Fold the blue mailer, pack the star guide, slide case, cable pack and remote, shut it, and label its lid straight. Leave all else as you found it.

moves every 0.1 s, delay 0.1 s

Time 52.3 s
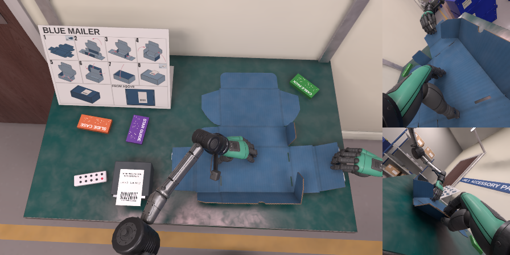C566 R614750328433570525430430510000t515538624i520551624m504553625r487553621l472553610e659720237 L535765334503600502400503493096t515511622i521394624m504394626r487393622l472396602e462715268

R476472504498497490500i500495498m501496498
R473476505497497484500l500496499e509479508
R470479505496497479500r501497499 Lm497497500
R469483505496498477500i500496498
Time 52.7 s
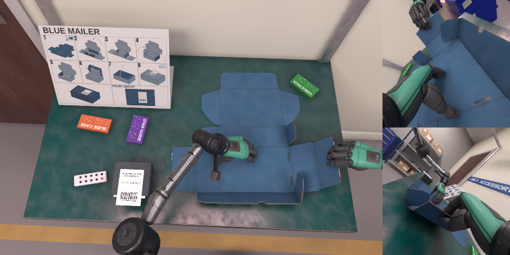C566 R605739328446582520418444508000t515537624i520550624m505552625r488553621l473555610e663713238 L535765334503600502400503493096t515511622i521394624m504394626r487393622l472396602e462715268

R469487505497498476500 Lm498497500
R469491505497498476500
R468493505497499476500l499494498
R467495505497499477500r500497499
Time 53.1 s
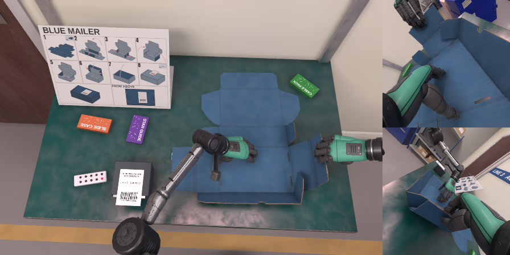C566 R596733328472595517404471505000t515537624i520551624m505552625r488553621l473555610e663706246 L535765334502600502400502493096t515511622i521394624m503394625r487393622l472396602e462715268

R469497505497499479500t502517494i500497499m500497499r500498499l500496499 Lt501497501
R479500505498500486500t501506499i500499500m500499500r500499500l500499500
Rt500499500i500501500m500501500r500501500l500501500 Lm499497501
Rt500499500i500501500m500502500r500502500l499502500
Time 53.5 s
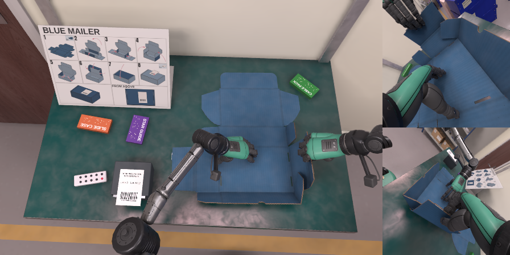C566 R586731328501599515400501504000t516536625i521551624m505552625r488553621l474555610e656702258 L535765334502600502400502493096t515511622i521394624m504394625r487393622l472396602e462715268

Rt499499500i500502500m500503500r500503500l499502500
Rt499499499i500503500m500503500r500503500l499504500
Rt499496499i500507500m500507500r500507500l500504500
Rt499495499i500508501m500507500r500507500l500507499
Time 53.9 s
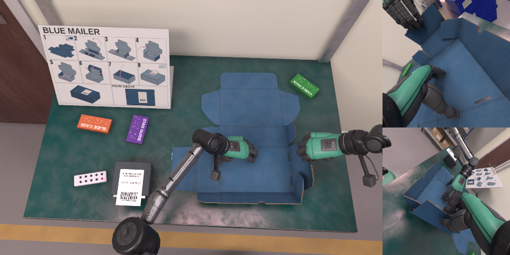C566 R586731329501599514400500505006t516534625i521553624m505555625r488556621l474558610e656702258 L535765334502600502400502492096t515511623i521394624m504394625r487393622l472396602e462715268

Ri500507501l500505499
Rl498505499 Lt501496501
R500499503t499497499i500504500m499504500r500503500l498505500
R499487503t498492499i500509500m499509500r500508500l499509500 Lt501497501
